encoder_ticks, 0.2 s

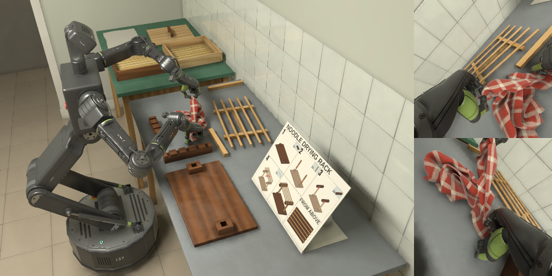R joints 39 55 -46 115 54 -62 19, 474 -202 -4, 4 2 -100, 86 51 4, 22, tips 16 22 106, 17 72 107, 6 44 74, -10 40 66, -21 39 60. L joints 96 20 -92 97 61 -73 68, 530 -17 122, 2 0 -100, -97 26 -2, 0, tips 18 -37 106, 19 -51 108, 6 -45 63, -10 -43 56, -22 -42 51. Torso joints 329. Base. Camera 61 -1750 1166, 24 77 -59, 95 -32 -3
2494,2676,1523,3361,2657,1341,2261,22,16,22,106,17,72,107,6,44,74,-10,40,66,-21,39,60,3140,2271,1000,3152,2737,1219,2819,0,18,-37,106,19,-51,108,6,-45,63,-10,-43,56,-22,-42,51,329,0,0,2048

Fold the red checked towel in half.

2492,2675,1521,3357,2656,1343,2260,22,17,22,106,16,72,108,6,44,74,-10,40,66,-21,39,60,3140,2271,1000,3150,2737,1219,2817,0,18,-46,102,21,-43,103,6,-44,63,-10,-43,56,-21,-41,51,329,0,0,2048
